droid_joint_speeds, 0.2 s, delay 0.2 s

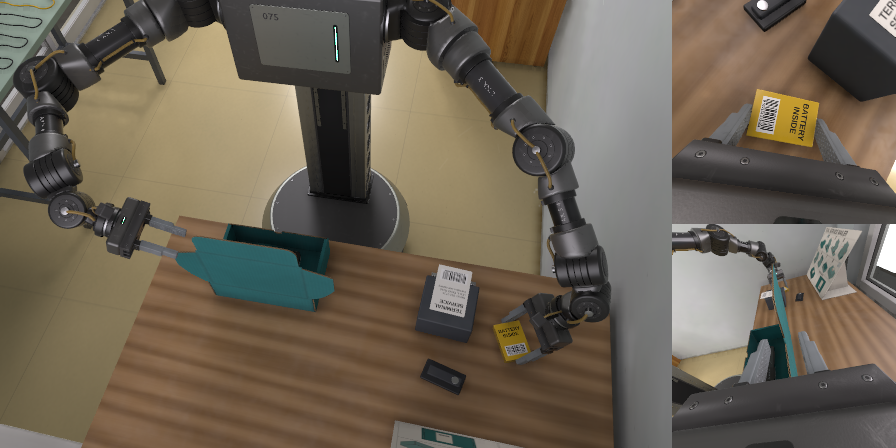R joints 81 47 -85 83 -35 46 58, 603 -166 256, 0 94 -34, 100 0 0, 40. L joints 79 48 -128 35 -29 60 -140, 589 557 17, 20 -51 -84, -93 -37 0, 85. Torso joints 704. Base. Camera 1086 312 1239, -50 -14 -85, -20 98 -5

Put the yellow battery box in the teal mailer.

[0.00, 0.01, 0.01, 0.02, 0.00, 0.00, 0.00, 0.63, 0.36, 0.17, -0.08, 0.41, -0.22, -0.16, -0.06, 0.30, 0.000, 0.000, 0.000, 0.00]
